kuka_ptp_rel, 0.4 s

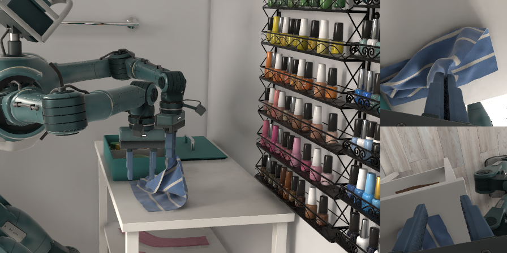R joints 109 73 -104 128 -83 90 -35, 344 -291 834, -1 0 -100, -100 3 1, 44. L joints 100 -4 -98 70 103 -85 42, 459 -94 836, 0 -1 -100, -52 -85 1, 3. Torso joints 235. Base. Camera 129 -1768 1273, 22 95 -20, 98 -22 2

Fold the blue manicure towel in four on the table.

R: PTP_REL {A1 -2.88, A2 -4.71, A3 -0.03, A4 -1.16, A5 -1.41, A6 -2.79, A7 26.77}
L: PTP_REL {A1 -0.72, A2 1.69, A3 1.32, A4 -6.83, A5 -1.25, A6 -2.53, A7 -20.18}
L: GRIP(5.2)
